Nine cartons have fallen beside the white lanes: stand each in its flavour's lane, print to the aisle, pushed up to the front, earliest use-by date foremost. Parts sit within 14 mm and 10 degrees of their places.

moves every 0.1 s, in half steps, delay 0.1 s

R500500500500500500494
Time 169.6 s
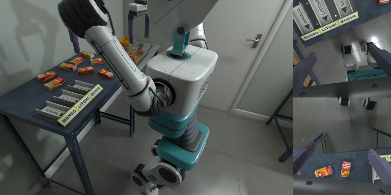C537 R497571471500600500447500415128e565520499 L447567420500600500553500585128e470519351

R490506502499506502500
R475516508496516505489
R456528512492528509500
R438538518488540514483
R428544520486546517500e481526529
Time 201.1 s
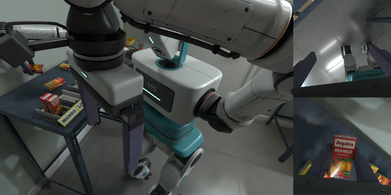C537 R343620456486590541494458590049e420567459 L491567300500600500433500574128e564519304

R483466467517538538500
R484464466515536541500
R486464464512534544500
R487464463511532546500
R487462460510530547500
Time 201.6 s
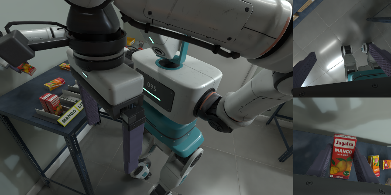C537 R338610446471574561543453577049e418564449 L491567300500600500433500574128e564519304

R488462458508526549500
R489460457507524550500
R492460457504524551500
R493462455501520551500
R495464459500518550500
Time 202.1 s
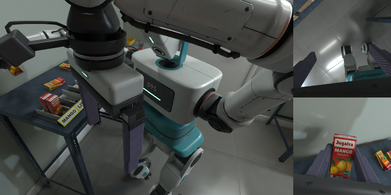C537 R335600434457552574577478560049e417563437 L491567300500600500433500574128e564519304

R497472469499512538500
R500482479499508523500
R501492490499504510500
R500496497
hold
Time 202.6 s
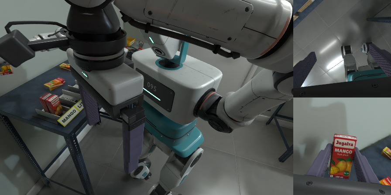C537 R335594428452541578585500553049e417563432 L491567300500600500433500574128e564519304

hold
hold
B495500504
B487500511
B478500519
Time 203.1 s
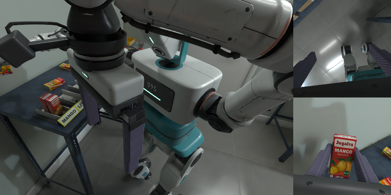C537 R335595427451541577584499554049e419563432 L493567301500600500432500574128e567519306

R504496501 B470499526
R503498497 B462499533
B455498540
L504498501 B448498545
L504498501 B443498550
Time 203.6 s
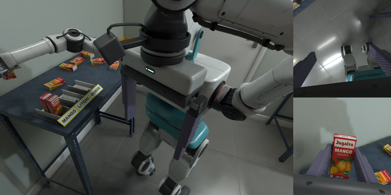C537 R348595415442541571577499564049e431563430 L520567310500600500424500565128e595519326

R502498501499498502500 B439497553
B436496556
B433496559
B432496560
B433496559
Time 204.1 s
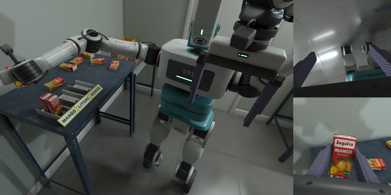C537 R372594400428541556561500579049e450563433 L563567334500600500412500547128e634519367

L500500500 B434497558
B436497556
B440497553
B445497549
B450498544
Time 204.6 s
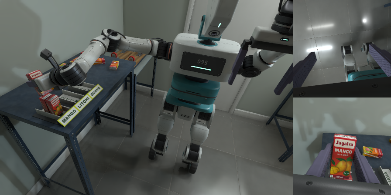C537 R400594390417541539542500591049e468563439 L601567367500600500404500526128e662519413

B456498538
B464499532
R497500500 B472499525
L497502497 B480500518
R497502500500502500500 B489500510
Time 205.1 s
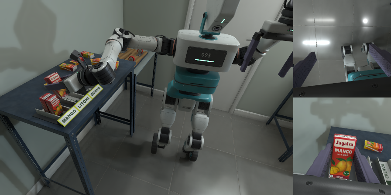C537 R416594387413541528530500595049e477563444 L619567390500600500401500514128e673519440

hold
L498502496
hold
hold
hold
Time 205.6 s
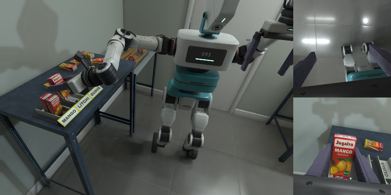C537 R417595387413541528530500595049e478563443 L620567391500600500401500513128e673519441

hold
hold
R495502503502500510500
R486504507506500521500
R478506508511500533500
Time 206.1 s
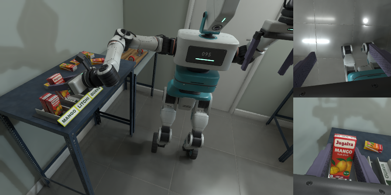C537 R416595388410534528530500595049e478564443 L620567392500600500401500513128e673519441

R474510509515502541500
R475522511514502543500
R479538509512500536500
R488562505506500521500
R497580500502500507500
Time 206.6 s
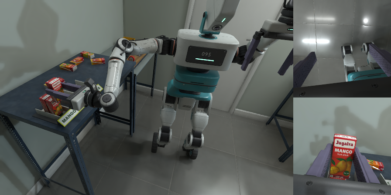C537 R410604390405499531531500595049e479576438 L620567391500600500401500513128e673519441

R501568498
R500546500
R496526502
R492516504
R492522504
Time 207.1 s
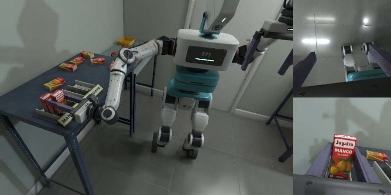C537 R409617390405499531531500595049e481584436 L620567391500600500401500513128e673519441

R496530502
R501532498
R503530500
R503522500
R504514498
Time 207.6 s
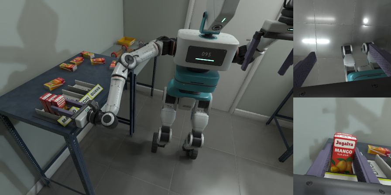C537 R409625390405499531531500595049e483590435 L620567391500600500401500513128e673519441

R503508500
R503504500500500500524
hold
hold
hold
hold
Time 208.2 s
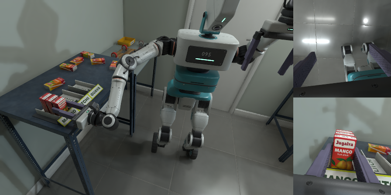C537 R410626390405499531531500595068e484590434 L620567391500600500401500513128e673519441

hold
hold
hold
R500478500
R499450502
R494424508500504497500
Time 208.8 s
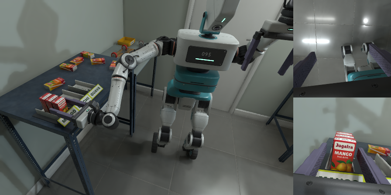C537 R410621390405499531531500595073e482587435 L620567391500600500401500513128e673519441

R489408517501508493500
R476412537504514485500
R464432556505520475500
R459466570506524465500
R460496576505524460500
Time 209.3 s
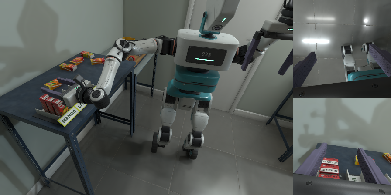C537 R402601402412516545544489589073e475573443 L620567392500600500401500513128e673519441

R465514575503522456500
R474522575500518453508
R480526570496512452500
R486530566493508450516
R492534559489504448500
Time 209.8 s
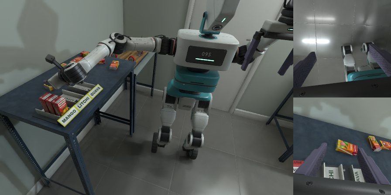C537 R395607422436552556547468583088e468570453 L620567392500600500401500513128e673519441

R499536551486500449509
R502538544483494449500
R507540538480492452500
R510538532476488454500
R513536524473484454500
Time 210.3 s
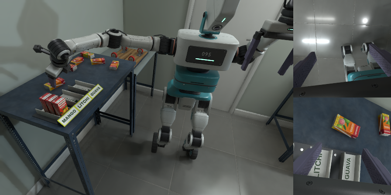C537 R396618434466585541524466591097e461570468 L620567391500600500401500513128e673519441

R516534519471480457500
R515532513468478463500
R518528507467478467500
R517522504468478470500
R513516503474482478500
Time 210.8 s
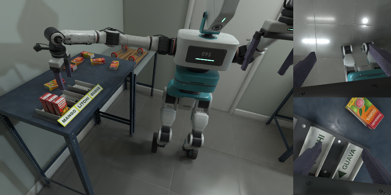C537 R401626437495600508496491600097e456575483 L620567392500600500401500513128e673519441

R509510502482490487500
R504504498491496495500
hold
R500500500
hold
hold
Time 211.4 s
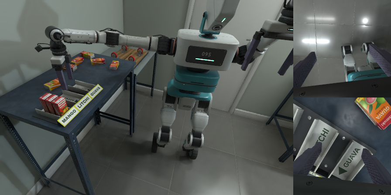C537 R402627437500600500490500600097e456576487 L620567391500600500401500513128e673519441

B493500496
B481500490
B467500484
B456501478
R500500506 L499498504 B447502474
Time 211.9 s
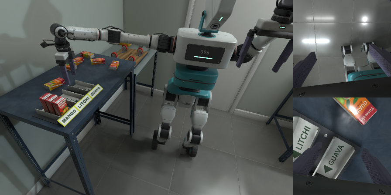C537 R401628459500600500495500600097e457576506 L617567403500600500402500517128e672519450

B442502471
B440501470
B442501471
B446501473
B453501476
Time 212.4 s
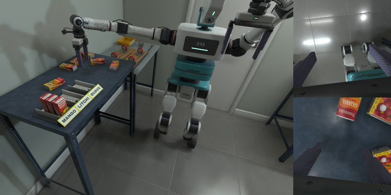C537 R404628513500600500506500600097e465577554 L611567433500600500404500528128e672519474

B463501481
R498500496 B475501487
B489500494
B503500493
L500502494 B517500481
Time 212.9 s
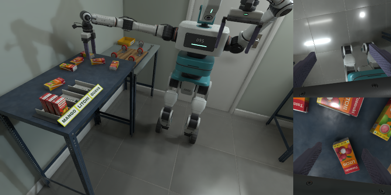C537 R406627533500600499511501599097e469576571 L610567444500600500406500533128e672519481

R500502500 L498502496 B531499463
R499504502 B542498449
R497504500 L494502498 B548497440
R499502502 B550497437
B548497439
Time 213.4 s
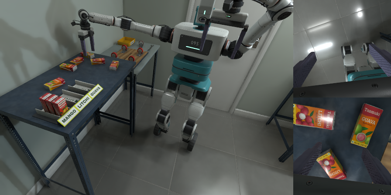C537 R397627552500600500530500595097e466577577 L579567424500600500414500551128e647520449

B542498447
B531499460
R501498498 B518499477
hold
R501498498 L506498502
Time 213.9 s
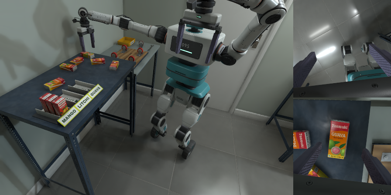C537 R392628565500600500542500591097e464577581 L556567415500600500421500561128e627520431

hold
hold
hold
hold
hold
R490502505
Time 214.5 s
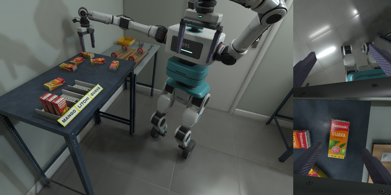C537 R392627565500600500542500591097e464577581 L557567416500600500421500561128e628520432

R481506510
R477520512
R477534512
R486546507
R496550502
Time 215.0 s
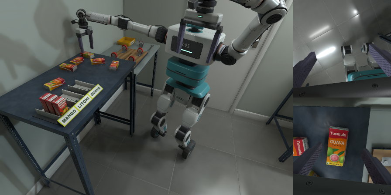C537 R387633568500600500542500591097e461577575 L557567416500600500421500561128e628520432

R499540502
R498524499
R501514498
R500508500500500500460
R499502502500500500460
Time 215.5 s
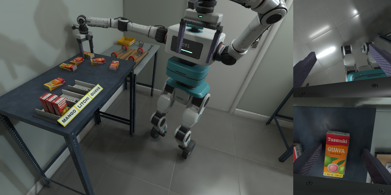C537 R387641568500600500542500591097e462579576 L557567416500600500421500561128e628520431

R500500500500500500460
R500500500
R500500500500500500460
R500500500500500500476
hold
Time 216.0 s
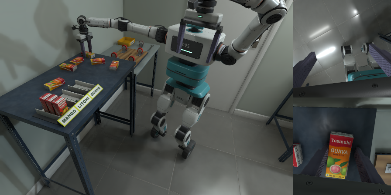C537 R387642568500600500542500591057e462579576 L557567416500600500421500561128e628520431

hold
hold
hold
R500476497
R499454486500500503500
R494446448502498510500
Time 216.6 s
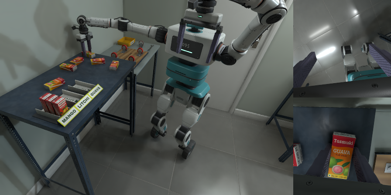C537 R387638567500600500542500591049e462578576 L557567416500600500421500561128e628520431

R490452413506498515500
R492460391507498519500
R495470385507498519500
R499476384506496521500
R502480383506496521500
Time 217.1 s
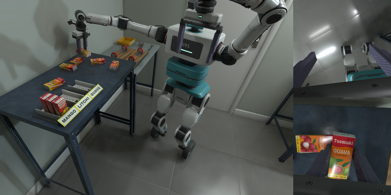C537 R385627541484598506540501592049e461575572 L557567416500600500421500561128e628520432

R506480385506498521500e489478457
R512482384508498522500
R517482384508496522500
R522484387509496521500
R526482389508498522500
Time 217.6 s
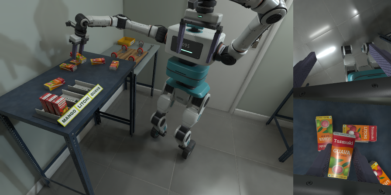C537 R388622509463592512537502593049e458570558 L557567416500600500421500561128e628520432

R530480390508496522500
R536480392508496522500
R542480394508498522500
R548478397508498522500
R551480399510496522500e522480406
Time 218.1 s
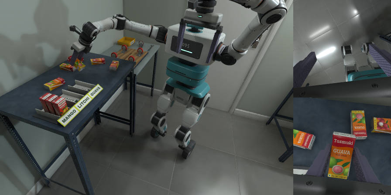C537 R398617478444580518534503594049e460566535 L557567416500600500421500561128e628520432

R555482400510496522500
R559482403509498523500
R562490408509498523500
R558496416509498521500
R542504441506498515500
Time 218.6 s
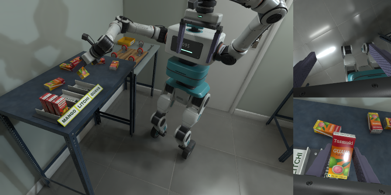C537 R414613451427564524532500595049e470565508 L557567416500600500421500561128e628519431

R523510467502498510500
R509508486
hold
R500498500500500500500
hold
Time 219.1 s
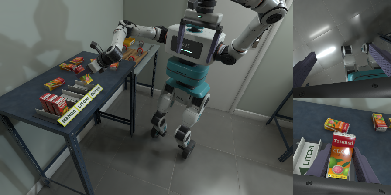C537 R419615445423559525531501595049e473566503 L557567416500600500421500561128e628519431

R499500502502500501500
R496500502504500508500
R493500502506500518500
R489500504511500527500
R485500506514500536500
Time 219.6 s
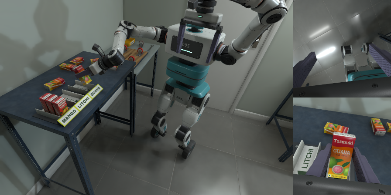C537 R417615445416547527531500595049e475568500 L557567416500600500421500561128e628519431

R485500506515500541500
R488500505515500541500
R489500504515500541500
R489498504513500537500
R492500504511498527500
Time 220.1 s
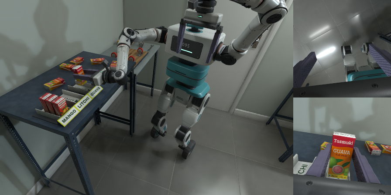C537 R414615446405508531531498595049e479577493 L557567416500600500421500561128e628519431

R495500503507500519500
R495512503
R494528500500500503500
R493536502
R495536503
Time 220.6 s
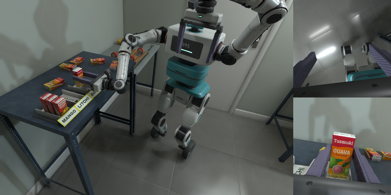C537 R412620447405498531531498595049e481584491 L557567416500600500421500561128e628519431

R495528503
R496520502
R497510500
R500506500500500500524
R501502498
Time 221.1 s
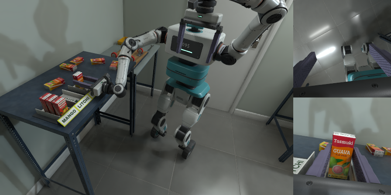C537 R411625448405498531531498595049e481588491 L557567416500600500421500561128e628519431

hold
hold
hold
hold
R500478500
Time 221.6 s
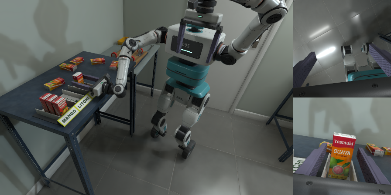C537 R411625447405498531531498595073e482588491 L557567416500600500421500561128e628519431

R499452502501500498500
R489426504500498494500
R475414505499496489500
R450434516501492477500e466422553
R431466528501486464500e455428575
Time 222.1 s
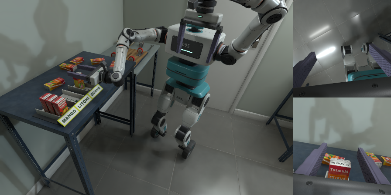C537 R405607449404508528527495596073e475571499 L557567416500600500421500561128e628519431

R430498546502482457500
R444522560502480457500
R464532574501480459500
R480534583501480459500e455496640
R496530591501480462500e465510646
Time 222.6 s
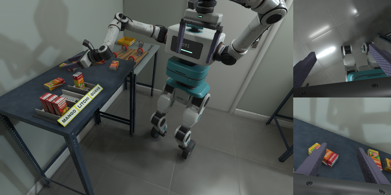C537 R392612467412545511505486599073e461562531 L557567416500600500421500561128e628520431

R505528599500480466500e482510645
R517526601499482470500
R526524603499484470500
R531522602499486473500
R537520602499486476500
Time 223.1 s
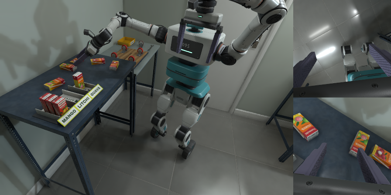C537 R398619494428569495483489598073e461569571 L557567416500600500421500561128e628520431

R540520602499486476500
R543520601501486477500
R545520601500488479500
R548520601498488480500
R548520598500488482500e562584560
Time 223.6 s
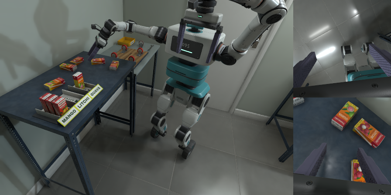C537 R410624521444581484467496594073e475591599 L557567416500600500421500561128e628520431

R545520593501490483500e559578545
R536518569500494487500e546554529
R522516545502496491500e530530517
R509510523e510514503
Re500502500
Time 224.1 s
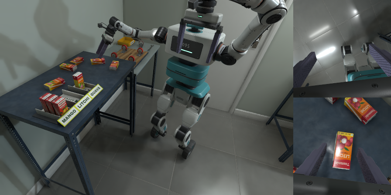C537 R418628537453586480460500592073e486605606 L557567416500600500421500561128e628520431

R500500503501502498500
hold
R500504500
R499520502
R499536502
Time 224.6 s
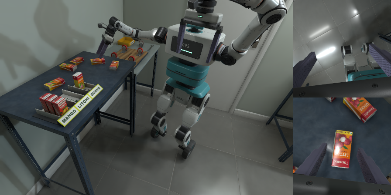C537 R418629538454587481461500592073e487605606 L557567416500600500421500561128e628520432

R500542500
R500540500e513516503
R500530500e510510503
R500520500e507504504
R502514501e504504501
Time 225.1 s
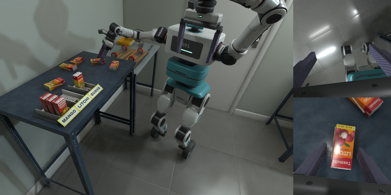C537 R418639538454587481461499592073e490607608 L557567416500600500421500561128e628520432

R500506500498500499474
R498502499
hold
R500500500
hold
